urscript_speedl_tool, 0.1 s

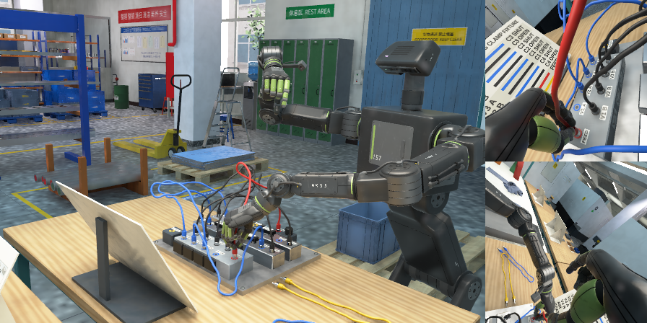R 117 139 1338, -3 94 -35, 14 -34 -93, 48, tips 15 4 124, 15 90 125, 7 43 74, -10 40 66, -21 39 59. L -4 507 1160, -7 99 10, 100 8 -3, 0, tips 15 -41 123, 24 -54 125, 6 -52 124, -10 -41 64, -21 -39 58. Base. Camera 612, 1 23 97, 100 -3 0

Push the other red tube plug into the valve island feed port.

speedl(in_tool([0.000, 0.000, 0.000, 0.00, 0.00, 0.00]), a=5) # right
rq_move(129) # right
set_thumb([0.000, 0.000, 0.000]) # right
set_index([0.000, 0.000, 0.000]) # right
set_middle([0.000, 0.000, 0.000]) # right
set_ring([0.000, 0.000, 0.000]) # right
set_little([0.000, 0.000, 0.000]) # right
speedl(in_tool([-0.001, 0.007, 0.018, 0.00, 0.00, 0.00]), a=5) # left
rq_move(255) # left
set_thumb([-0.005, 0.027, 0.009]) # left
set_index([0.000, -0.015, 0.008]) # left
set_middle([0.000, -0.012, 0.008]) # left
set_ring([0.000, 0.001, -0.014]) # left
set_little([0.009, -0.005, -0.013]) # left
set_base([0.000, 0.000, 0.00])
